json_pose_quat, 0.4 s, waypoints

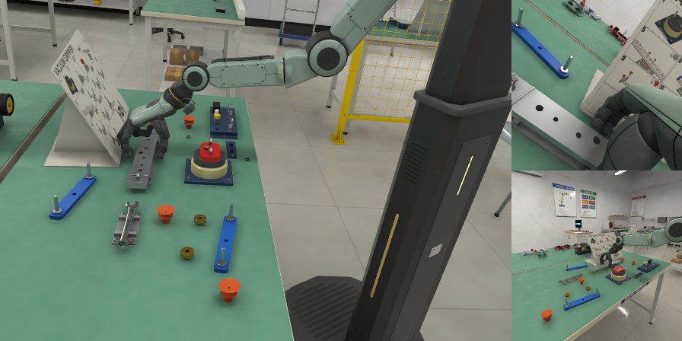R 430 560 829, 2 4 -100, 49 87 4, 66, tips 19 14 149, 31 99 150, 8 99 150, -13 48 80. Base. Camera -645 1004 1432, 69 -54 -48, -56 -82 11
{"arm": {"position": [0.430, 0.560, 0.829], "rotation": [0.004, 0.254, 0.967, 0.020], "gripper": 0.066, "thumb": [0.019, 0.014, 0.149], "index": [0.031, 0.099, 0.150], "middle": [0.008, 0.099, 0.150], "ring": [-0.013, 0.048, 0.080]}, "base": [0.000, 0.000, 0.000]}

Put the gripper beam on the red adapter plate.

{"arm": {"rotation": [0.002, 0.255, 0.967, 0.020], "gripper": 0.056, "thumb": [0.019, 0.019, 0.149], "index": [0.031, 0.094, 0.150], "middle": [0.008, 0.094, 0.150], "ring": [-0.013, 0.049, 0.079]}}
